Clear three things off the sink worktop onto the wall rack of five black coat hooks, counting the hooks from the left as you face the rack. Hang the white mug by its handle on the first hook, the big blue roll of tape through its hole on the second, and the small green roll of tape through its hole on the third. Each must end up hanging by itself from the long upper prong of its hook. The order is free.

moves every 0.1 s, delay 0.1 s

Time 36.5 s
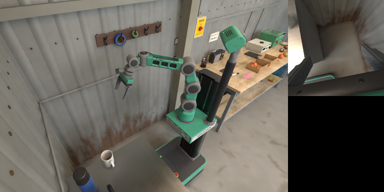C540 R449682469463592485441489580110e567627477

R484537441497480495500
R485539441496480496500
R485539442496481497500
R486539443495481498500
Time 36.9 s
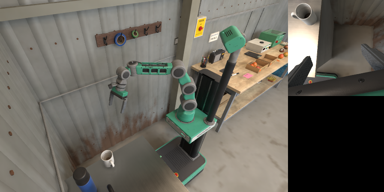C540 R443698446476593473420497560110e550632476

R486540442495481499500
R487541443495481499500
R487541444495482500500
R487542445495483501500
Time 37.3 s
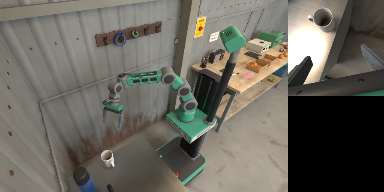C540 R437713423487592463407502537110e533641471

R487542446494483502500
R488541450494484502500
R490537456495487502500
R493528467496490502500
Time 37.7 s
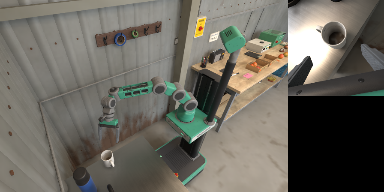C540 R432730402495589455401502515110e518657464

R496518478497493502500
R498509490
hold
hold
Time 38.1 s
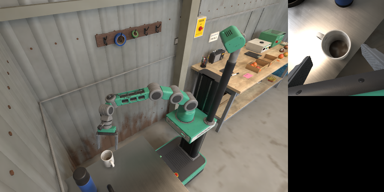C540 R431736394497588452400500507110e512667461

hold
R499501500
hold
hold
R500507496
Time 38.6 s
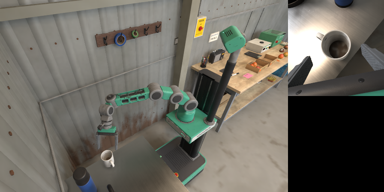C540 R431736394496588452400500507110e512667461

R499516491
R498528485
R497534481
R498534482
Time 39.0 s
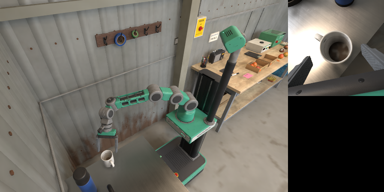C540 R430743391497588452400500507110e511670459

R498529484
R498520489
R499512493
hold
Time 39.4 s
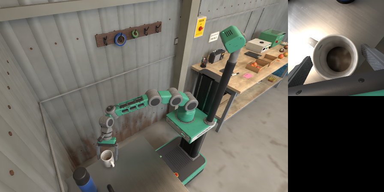C540 R430755384497588452400500507110e509677455

hold
hold
R500500500499500500460
R500500500499500500460
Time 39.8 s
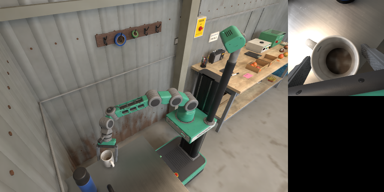C540 R430756384497587452400500507110e510677454

R500500500500500500460
hold
R500500500500500500460
R500500501500500500460
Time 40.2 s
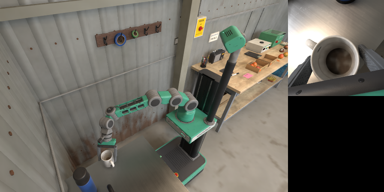C540 R430756384497587451400500507094e509677454

R500500501500500500460
R500499500500500500460
R500499500500500500490
R500499500500500500490
R500499500500500500490
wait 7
R500498500
hold
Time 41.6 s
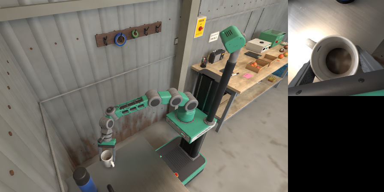C540 R429756384497587451400500507078e509677454

hold
hold
R500493500
R500485501500501500500
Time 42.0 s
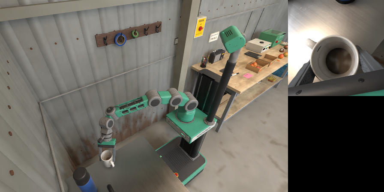C540 R429756384497587451400500507078e509677454

R500473504500503500500
R500463509499506499500
R498453517498511497500
R498449526497516495500
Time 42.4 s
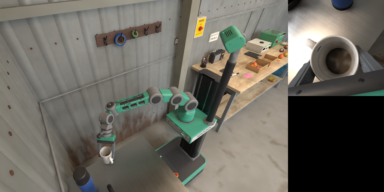C540 R429744386494587451401501514078e511672456

R499446534496520493500
R500445538495523493500
R500446541495525493500
R500447543495525493500
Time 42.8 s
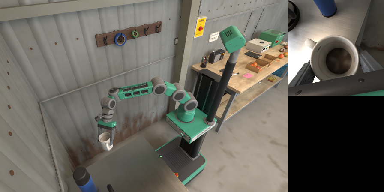C540 R428722400487585448410511542078e518657464

R500449546495525494500
R499450548495526494500
R499451549494526495500
R498452550494526496500
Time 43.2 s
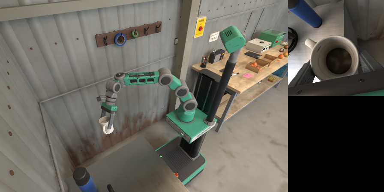C540 R428701418475582449432522570078e529644472

R497454551494526496500
R497454552494526497500
R498456553494526498500
R499457554494527499500
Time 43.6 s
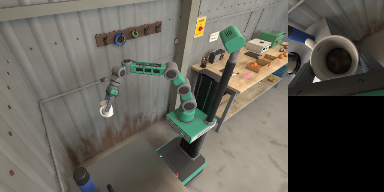C540 R428683439460579454463532587078e540636478

R499457555494527500500
R500458555494526500500
R500458556493527501500
R501459556493527502500
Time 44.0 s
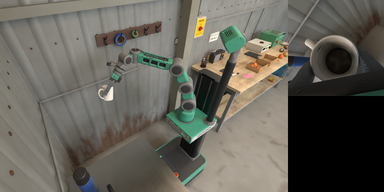C540 R428666462445576465497541591078e550631482

R503459556492526503500
R504459558492527504500
R504460559491527505500
R504461558491527506500
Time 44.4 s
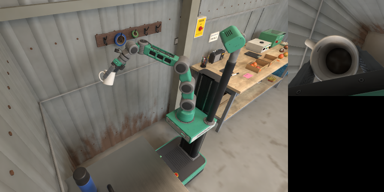C540 R429649486431570480529552581078e558628483

R504461559490527507500
R504462560490527508500
R503462561489527509500
R502462562489527510500
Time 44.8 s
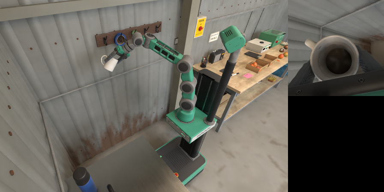C540 R431634510420561499550566557078e564627483

R499465563488526511500
R497467563487525513500
R494469563487524513500
R492472561489521512500
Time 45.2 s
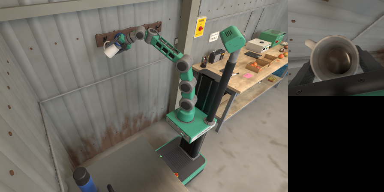C540 R431620536415550519553581524078e563627486

R488478553491516510500
R486484543494511508500
R487490529497506505500
R491494517
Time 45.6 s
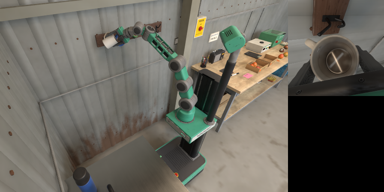C540 R427612556415542531545589503078e553631494

R495497507
hold
hold
hold
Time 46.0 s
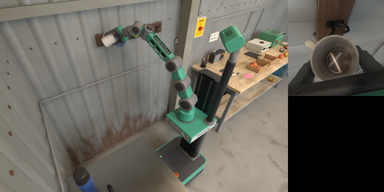C540 R425611559415541532544590503078e548635499

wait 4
R500500499
hold
hold
hold
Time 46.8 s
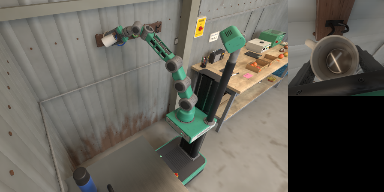C540 R425611559415542532545589503078e548635498

R499503503500500501500
R497509506
R494515510
R492518512
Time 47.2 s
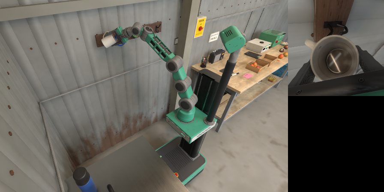C540 R424614560415541532544590503078e549634498

R492519511
R493518508
R495515505
R496513504
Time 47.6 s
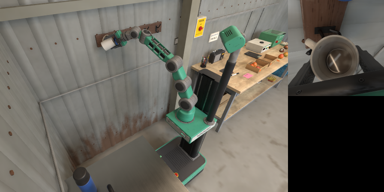C540 R421622564415541532544590503078e549635499

R496509503
R498506502500499500532
R499502500
hold
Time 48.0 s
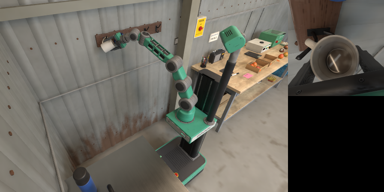C540 R419626566414541531544590503078e549635499

hold
hold
hold
hold
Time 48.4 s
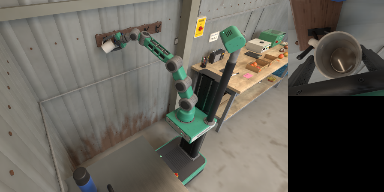C540 R419625566414541531544590503099e549635499

hold
R500501500
hold
hold
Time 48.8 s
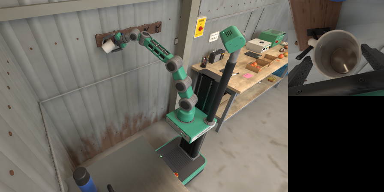C540 R419626566414541531544590503110e549635499

hold
R506497498
R512494495
R521490491
R527488488
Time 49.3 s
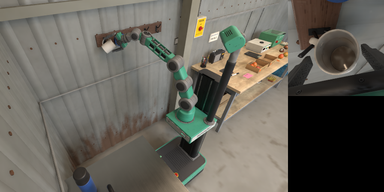C540 R422624564414541531544590503110e551634498

R534486483500501500500
R537486478
R536487476
R532490477
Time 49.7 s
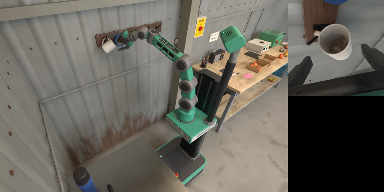C540 R436619557414540532543590503110e563628489

R524494482
R515496487
R506499494
hold
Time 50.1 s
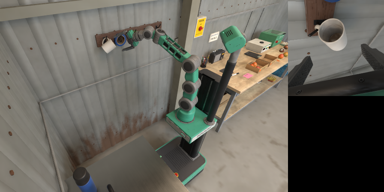C540 R445616550414540532543590503110e573625481

R500500500
hold
hold
hold
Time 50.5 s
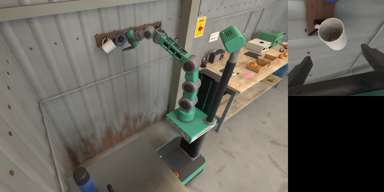C540 R445616550414541532544590503110e573625481

hold
hold
hold
hold
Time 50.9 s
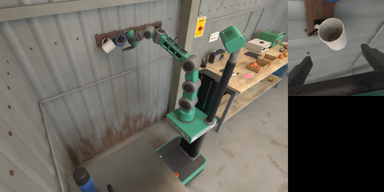C540 R445616550414541532544590503110e573625481

hold
hold
hold
hold
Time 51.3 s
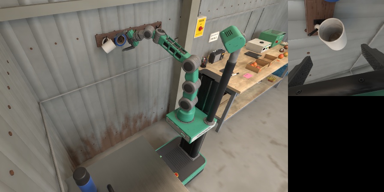C540 R445616550414541532544590503110e573625481

done
